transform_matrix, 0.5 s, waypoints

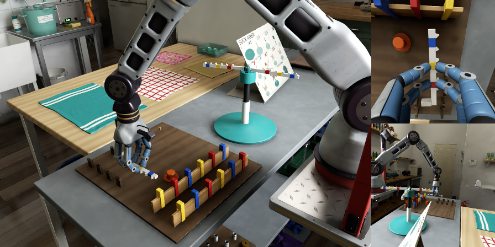R 711 289 945, 0 0 -100, -7 100 0, 6, tips 19 -11 146, 18 11 146, -18 11 146, -18 -11 145. Base. Camera 77 734 1499, 60 -63 -49, -74 -67 -4
matrix: -0.998 -0.069 -0.003 0.711 -0.069 0.998 0.001 0.289 0.003 0.001 -1.000 0.945; gripper: 0.006; thumb: 0.019 -0.011 0.146; index: 0.018 0.011 0.146; middle: -0.018 0.011 0.146; ring: -0.018 -0.011 0.145
base: 0.000 0.000 0.000

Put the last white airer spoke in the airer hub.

matrix: -0.998 -0.069 -0.003 0.711 -0.069 0.998 0.001 0.290 0.003 0.001 -1.000 0.945; gripper: 0.000; thumb: 0.019 0.005 0.138; index: 0.018 -0.014 0.133; middle: -0.018 -0.011 0.134; ring: -0.018 0.011 0.134
base: -0.001 0.079 0.000
